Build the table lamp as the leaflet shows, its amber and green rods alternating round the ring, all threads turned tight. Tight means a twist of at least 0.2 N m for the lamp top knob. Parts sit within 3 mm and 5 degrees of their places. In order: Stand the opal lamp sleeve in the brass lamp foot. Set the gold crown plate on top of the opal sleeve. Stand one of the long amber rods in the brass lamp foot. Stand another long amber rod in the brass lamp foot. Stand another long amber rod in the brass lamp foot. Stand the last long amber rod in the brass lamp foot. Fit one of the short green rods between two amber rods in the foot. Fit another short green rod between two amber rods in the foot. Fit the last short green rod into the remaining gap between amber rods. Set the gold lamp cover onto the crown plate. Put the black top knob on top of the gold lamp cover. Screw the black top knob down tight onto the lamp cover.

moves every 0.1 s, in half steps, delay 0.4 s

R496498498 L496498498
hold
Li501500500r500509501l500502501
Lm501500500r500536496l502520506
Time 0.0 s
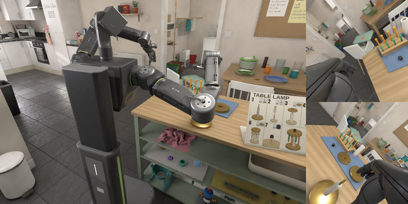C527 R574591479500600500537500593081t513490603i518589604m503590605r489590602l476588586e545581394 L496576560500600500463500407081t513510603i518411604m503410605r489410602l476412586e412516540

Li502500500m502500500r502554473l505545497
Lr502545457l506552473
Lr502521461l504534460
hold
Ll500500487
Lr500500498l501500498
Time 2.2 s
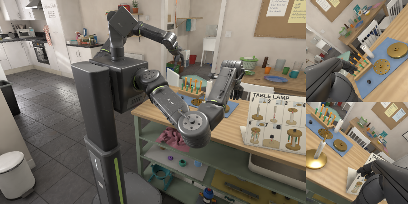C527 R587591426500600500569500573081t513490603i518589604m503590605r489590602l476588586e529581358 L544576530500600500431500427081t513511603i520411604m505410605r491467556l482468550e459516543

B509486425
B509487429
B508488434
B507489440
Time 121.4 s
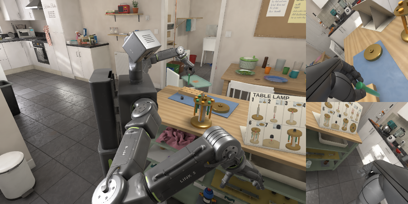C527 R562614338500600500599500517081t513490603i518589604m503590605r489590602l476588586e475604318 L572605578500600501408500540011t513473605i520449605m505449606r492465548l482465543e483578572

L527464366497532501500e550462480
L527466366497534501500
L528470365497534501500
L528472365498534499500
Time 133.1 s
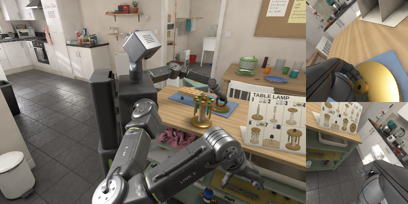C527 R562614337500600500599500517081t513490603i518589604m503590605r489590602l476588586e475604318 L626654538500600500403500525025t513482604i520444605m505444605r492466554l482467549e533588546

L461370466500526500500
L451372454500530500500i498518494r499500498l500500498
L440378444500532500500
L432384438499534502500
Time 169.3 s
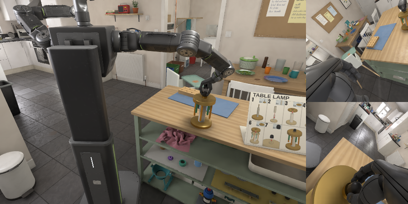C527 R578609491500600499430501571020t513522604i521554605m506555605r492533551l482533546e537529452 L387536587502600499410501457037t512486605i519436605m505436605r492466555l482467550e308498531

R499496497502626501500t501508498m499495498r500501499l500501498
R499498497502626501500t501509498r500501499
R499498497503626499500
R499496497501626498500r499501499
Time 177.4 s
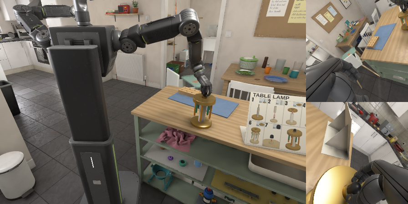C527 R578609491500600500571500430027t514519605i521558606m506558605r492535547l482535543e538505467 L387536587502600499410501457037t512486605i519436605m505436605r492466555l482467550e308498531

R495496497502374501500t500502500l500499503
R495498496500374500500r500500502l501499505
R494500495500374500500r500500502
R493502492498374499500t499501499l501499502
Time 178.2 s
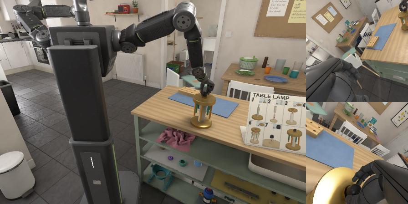C527 R578609492500600500577500563029t514518605i520560606m506559605r492534553l482533549e530506444 L387536587502600498410501457037t512486605i519436605m505436605r492466555l482467550e308498531

R499500497500374500500
R498498499500374500500
R498496499499378502500t500503500i500496499m500497500
R498496499499394502500t500505500i500493500m500495500
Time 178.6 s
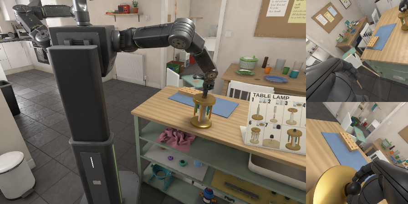C527 R578609491500600499515501599027t512520604i520559606m506559605r492534555l482533550e528523436 L387536586502600499410501457037t512486605i519436605m505436605r492466555l482467550e308498531

R498496499499418502500i500494500m500495500e538504578
R498496499500450500500t500502500i500499500m500499500
R497498496500482500500t500504499i500498499m500499499e513488528
R497498496500516500500t501509497i499496498m500497498r500500498l500500498
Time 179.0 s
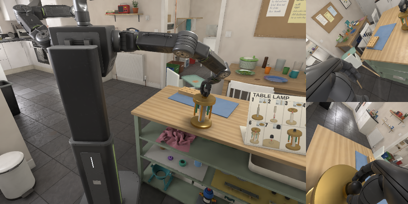C527 R578609491501600499446501584024t512521604i520558605m506558605r492534555l482533550e535530447 L387536587502600499410501457037t512486605i519436605m505436605r492466555l482467550e308498531

R497498496500544500500i499495498
R497498496500576500500t501508498r500500497
R497496496500600500500i500495499m500496499l500500498
R496496498500616500500t502509498m499495499r500500498
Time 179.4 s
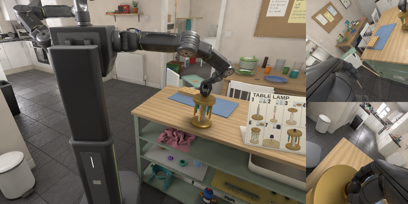C527 R578609491501600500426501567021t512522605i520556606m505556605r492534555l482533550e538529453 L387536587502600499410501457037t512486605i519436605m505436605r492466555l482467550e308498531

R498496499503624499500t503510498i499494499r500500498l501500498
R498496499503626499500r499500498l501501498
R499496497503628499500r499500498
R498496499503626499500r500500498l500500498
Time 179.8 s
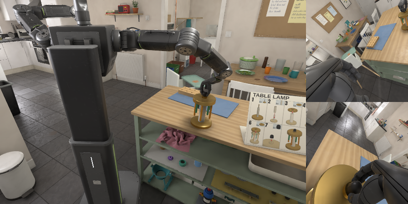C527 R578610491500600499462501592020t511523604i520555605m506556605r492534552l482533547e533524444 L387536587502600499410501457037t512486605i519436605m505436605r492466555l482467550e308497531

R498496499503626499500
R498496499501626498500t501511497r500501498l500500498
R498498499500626500500e522440584
R496498498500626500500
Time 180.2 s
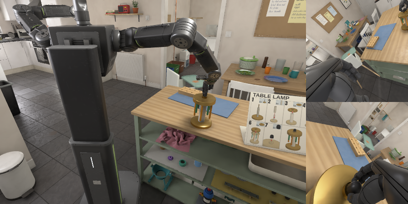C527 R578609491500600499524501597020t512523604i520555605m505555605r492534550l483534545e529516439 L387536586502600499410501457037t512486605i519436605m505436605r492466555l482467550e308497531

R496498498500626500500
R497498496498626499500
R497500496498626499500t503512497i500496499m501498499r500501499l500501500
R497500496498626499500
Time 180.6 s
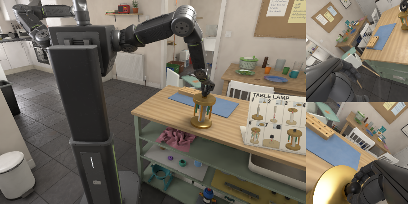C527 R578609491499600500588501548020t512522604i519554605m505554605r492535548l482534543e532503451 L387536586502600499410501457037t512486605i519436605m505436605r492466555l482467550e308498531

R496498498500626500500
R496498498499626502500
R498498499499622502500
R498498499499604502500
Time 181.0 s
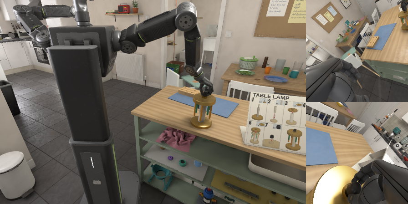C527 R578609491500600500597500476020t511522604i520554605m505554605r492535547l482534543e536503461 L387536587502600499410501457037t512486605i519436605m505436605r492466555l482467550e308498531

R497498501500582500500t502509498i499497499e514528536
R498498499500548500500t501503500i500499500m500499500
R498498499500516500500t500499500i500501500m500501500
R498498499500484500500t500498500i500501500m500501500
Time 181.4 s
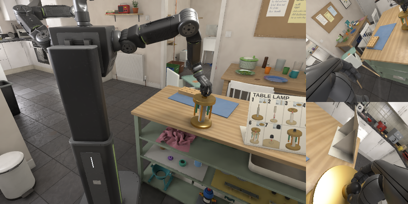C527 R578609491500600500558500418020t511522604i520554605m506554605r492536547l482535543e539511466 L387536587502600499410501457037t512486605i519436605m505436605r492466555l482467550e308498531

R498498499500456500500t500498500i500502500m500502500
R498498499500426500500t500498500i500503500m500503500
R498498499502400501500t500498500
R496498498502384501500t501499500i500503500m500502500r500499502l500499502
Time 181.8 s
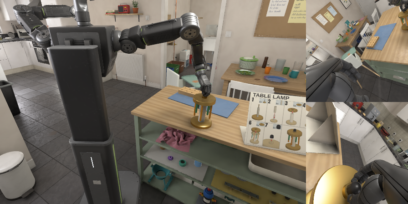C527 R578609491500600500535500406022t511520605i520555605m506555605r492536547l482535543e540512469 L387536587502600499410501457037t512486605i519436605m505436605r492466555l482467550e308498531

R496496498502376501500t501500500r500498505l501498503
R494496499500374500500m500501500r500499505l500499504
R494498499500374500500l500499503
R494498499502376501500r500500502l500500502
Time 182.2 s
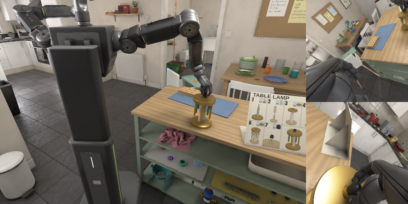C527 R579610491500600500571500430027t511518605i520558605m506558605r492536547l482535543e538505467 L387536587502600499410501457037t512486605i519436605m505436605r492466555l482467550e308498531

R495498497502376501500r500500502
R495498496502376501500l500500501
R495500493500374500500l500500501
R495500491500374500500
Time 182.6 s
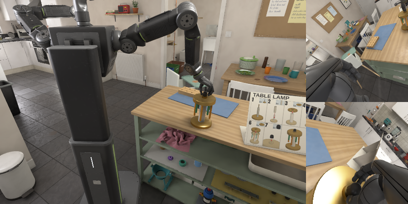C527 R579609492500600499599500487028t512518605i520559605m506559605r492534552l482533547e535500463 L387536587502600499410501457037t512486605i519436605m505436605r492466555l482467550e308498531

R495502491498374499500
R497502492498376499500t500501500
R499502493500376500500r500500501l501500501
R500500496502376501500
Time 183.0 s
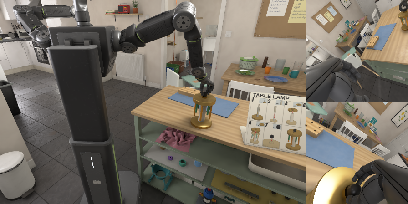C527 R578609492500600500577500564028t512518605i520559605m506559605r492534554l482533548e530506444 L387536587502600499410501457037t512486605i519436605m505436605r492466555l482467550e308498531

R499498497502374501500l500500501
R499496497502374501500
R500496500500378500500t500503500i500497500m499497500
R500496500500396500500t500506500i500494500m499495500
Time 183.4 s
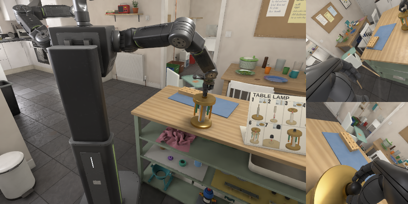C527 R578610491500600499515501599028t512519605i520559605m506559605r492534554l482533549e529522436 L387536586502600499410501457037t512486605i519436605m505436605r492466555l482467550e308498531

R499496502500420500500m500495500
R497496501500452500500t500505500i500494500m500501500e523502549
R498496499500480500500t500503499i499498499m500499499
Rt500508498i499497499m500497499r500500499l501500499
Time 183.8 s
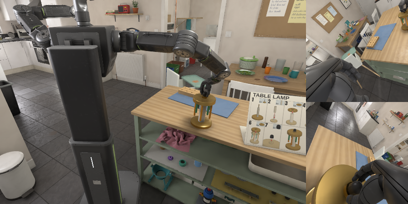C527 R578610491501600500446501584025t512520605i520558605m505558605r492534555l482533550e536530448 L387536587502600499410501457037t512486605i519436605m505436605r492466555l482467550e308498531

Rr500500497l501500498
R498498499t500506498
Rt500507498i500496499l500500498
Rr500500498l500500498
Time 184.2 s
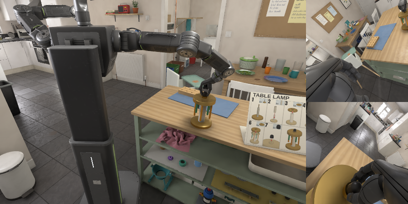C527 R578609491501600500425501566021t513523605i520555606m505557605r492534555l482533550e538530453 L387536587502600499410501457037t512486605i519436605m505436605r492466555l482467550e308498531

Rr500500498
R498498499500512500500m500497499r500500498l500500498
R498498499500532500500
R498498499500560500500i499497499r500501498l500501499
R499498497500588500500
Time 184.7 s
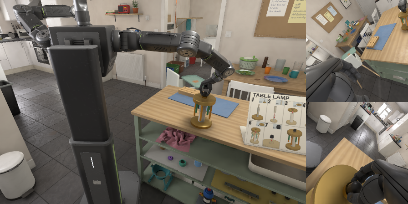C527 R578609491501600500425501566020t513523604i520555605m505556605r492534552l482533547e538530453 L387536587502600499410501457037t512486605i519436605m505436605r492466555l482467550e308498531

R499496497502608501500
R499496497503620499500
R498496499503624499500t501508498i499496499m500497499r499501499l500501499
R498496499503626499500t501509498i499495499m500496499
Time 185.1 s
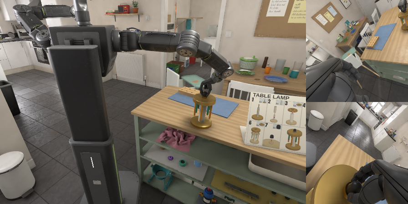C527 R578610491501600499442501581020t512523604i521555605m505556605r492535549l482534545e535528447 L387536587502600499410501457037t512486605i519436605m505436605r492466555l482467550e308498531

R498496499503624499500t501510497r500501498
R498496499501624498500t501511497l500500499
R500496500500624500500
R501496498500626500500m500496498
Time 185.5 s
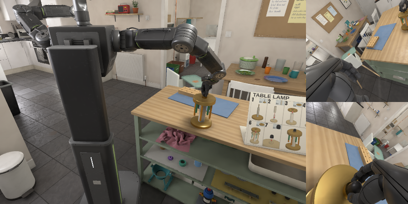C527 R578610491500600499507501600019t512523604i520555605m505556605r492535548l482535544e529518438 L387536586502600499410501457037t512486605i519436605m505436605r492466555l482467550e308498531

R501498498501626498500
R499498497499624497500e525466590
R497500496498624499500
R498500495497624501500
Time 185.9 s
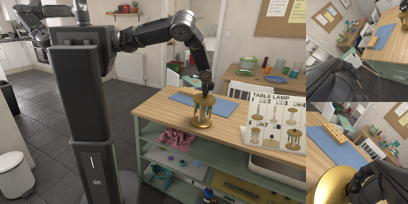C527 R578609492499600500565501576019t512523604i520554605m505556605r492536547l482535543e529508442 L387536586502600499410501457037t512486605i519436605m505436605r492466555l482467550e308498531

R498498495497624501500
R497498496497624501500t503512497i499497499
R497498496500626500500
R497498496500626500500
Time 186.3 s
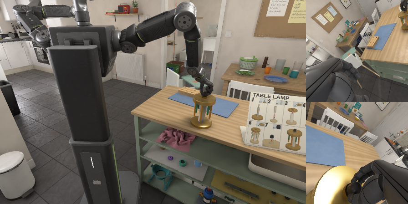C527 R578609492500600501600500504019t511523604i520553605m505555605r492536547l482535543e534502459 L387536587502600499410501457037t512486605i519436605m505436605r492466555l482467550e308498531

R497498496499614502500
R498498499499594502500
R498498499499564502500t500506499i499498500m500499500e512528526
R498498499500532500500t499500500i500499500m500501500
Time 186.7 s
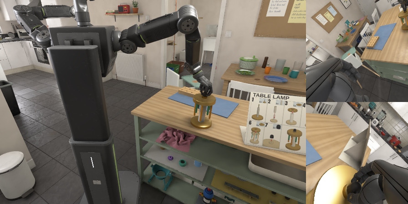C527 R578610491500600501577500436019t513523605i520554605m505555605r492536547l482535543e538508465 L387536587502600499410501457037t512486605i519436605m505436605r492466555l482467550e308498531

R497498496500498500500t500499500i500501500
R498498499501468498500t500499500i500502500m500502500
R498498499501440498500t500498500i500503500m500503500
R498498499501412498500t500498500i500503500
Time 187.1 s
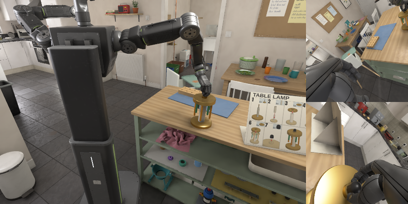C527 R578610491499600500535500406020t513522605i520554606m505555605r492536547l482535543e540513469 L387536587502600499410501457037t512486605i519436605m505436605r492466555l482467550e308498531

R498498499502390501500t500498500m500501500
R498498499500380500500
R496498500500374500500
R496498500500374500500i500501500r500499502l500500501
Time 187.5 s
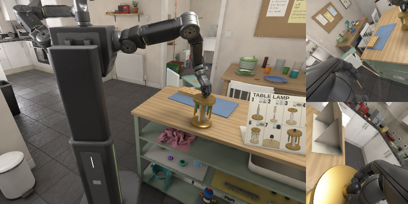C527 R578610491500600500547500412024t513520605i520556606m505557605r492536547l482535543e540511468 L387536587502600499410501457037t512486605i519436605m505436605r492466555l482467550e308498531

R494496499501374503500m500501501r500499504l500500502
R495496497501374503500t500501500
R495498497500374500500m500501500r500499503l500500502
R495500496500374500500r500499503l501498503
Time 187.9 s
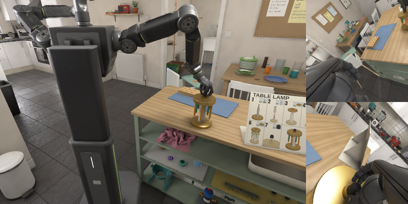C527 R579610491500600500591499460027t513518605i520558606m505558605r492536547l482535543e537503465 L387536587502600499410501457037t512486605i519436605m505436605r492466555l482467550e308498531

R495500493500374500500
R495500491500374500500l501499502
R497502492500376500500t499501499r500500501l500500501
R499502493500376500500l500500501
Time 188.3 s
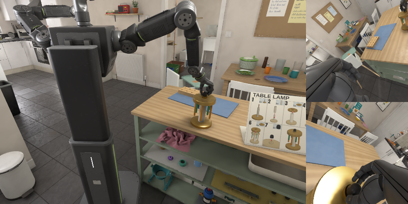C527 R578609492500600500595500532028t513519605i520559606m505559605r492535551l481535545e533501456 L387536587502600498410501457037t512486605i519436605m505436605r492466555l482467550e308498531

R499502493500376500500r500500501l500500501
R499500497500374500500r500500501l500500501
R499498497500374500500r500500501l500500501
R498496499500374500500r500500501l500500501
